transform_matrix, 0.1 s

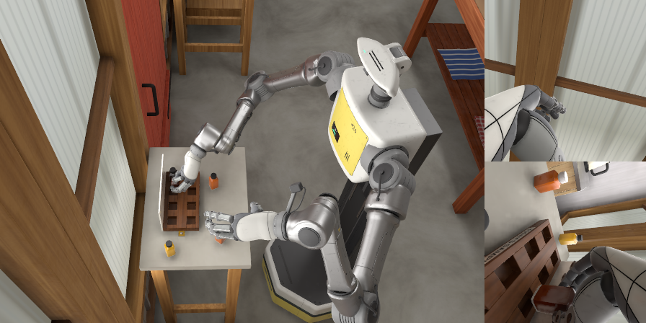R 686 -146 98, 67 -15 -73, 21 98 0, 26, tips 15 31 133, 25 73 135, 6 72 135, -11 46 60. L 587 282 609, 20 -73 -66, -98 -18 -9, 104, tips 9 10 133, 25 -112 135, 7 -113 135, -11 -113 131. Camera 755 815 1640, -18 -54 -82, -97 25 5
right matrix: -0.715 0.214 0.666 0.686 0.153 0.977 -0.149 -0.146 -0.683 -0.004 -0.731 0.098; gripper: 0.026; thumb: 0.015 0.031 0.133; index: 0.025 0.073 0.135; middle: 0.006 0.072 0.135; ring: -0.011 0.046 0.060
left matrix: 0.052 -0.979 0.198 0.587 -0.661 -0.182 -0.728 0.282 0.749 -0.092 -0.656 0.609; gripper: 0.104; thumb: 0.009 0.010 0.133; index: 0.025 -0.112 0.135; middle: 0.007 -0.113 0.135; ring: -0.011 -0.113 0.131

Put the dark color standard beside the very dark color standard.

right matrix: -0.710 0.214 0.671 0.699 0.152 0.977 -0.151 -0.152 -0.688 -0.006 -0.726 0.086; gripper: 0.011; thumb: 0.015 0.058 0.123; index: 0.023 0.058 0.131; middle: 0.006 0.058 0.130; ring: -0.011 0.045 0.061
left matrix: 0.051 -0.979 0.199 0.586 -0.661 -0.182 -0.728 0.281 0.748 -0.094 -0.656 0.610
